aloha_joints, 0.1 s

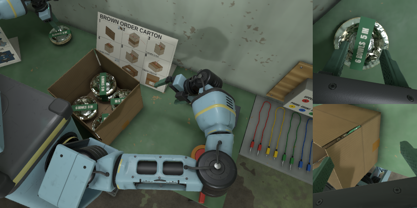R joints 124 74 -123 101 -44 70 11, 398 -333 255, -9 64 -76, -1 -76 -65, 110. L joints 92 41 -96 47 -79 70 -46, 606 421 124, 11 -13 -99, -76 -65 0, 52. Torso joints 504. Base. Camera 13 -460 1054, 37 17 -91, 41 -91 0
[1.603, 0.714, -1.684, 0.815, -1.387, 1.213, -0.801, 0.47, 2.158, 1.290, -2.153, 1.758, -0.776, 1.218, 0.197, 1.00, 0.504, 0.000, 0.000, 0.000]

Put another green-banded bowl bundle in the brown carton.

[1.545, 0.632, -1.701, 0.670, -1.404, 1.209, -0.853, 0.47, 2.159, 1.291, -2.152, 1.759, -0.776, 1.218, 0.197, 1.00, 0.504, 0.000, 0.000, 0.000]
